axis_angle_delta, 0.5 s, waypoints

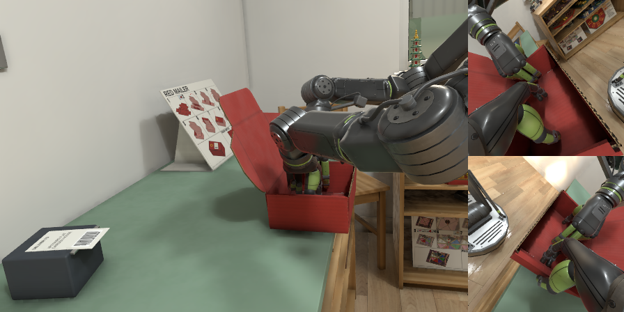R 461 -131 812, 2 -22 -97, -1 97 -22, 23, tips 16 26 124, 24 63 125, 7 64 123, -10 42 59, -21 41 54. L 468 6 796, 0 0 -100, -3 100 0, 77, tips 16 -2 125, 23 -95 125, 6 -93 124, -10 -41 65, -21 -39 59. Base. Camera 328 802 1132, 35 -90 -25, -94 -34 -10

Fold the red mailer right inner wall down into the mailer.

right position: -0.1 -1.0 -0.3; rotation: -0.88 0.47 -0.02 1.5; gripper: 0.4; thumb: 0.1 2.2 -0.7; index: -0.2 -1.2 -0.4; middle: -0.1 -1.0 -0.3; ring: 0.0 0.0 -0.2; little: 0.0 0.0 0.0
left position: -0.3 0.4 -1.3; rotation: 0.80 0.48 -0.35 1.6; gripper: 7.8; thumb: -0.1 0.2 0.0; index: 0.1 0.2 0.0; middle: 0.1 0.0 0.1; ring: 0.0 0.0 0.0; little: 0.0 0.0 0.0
base: 0.0 0.0 0.0
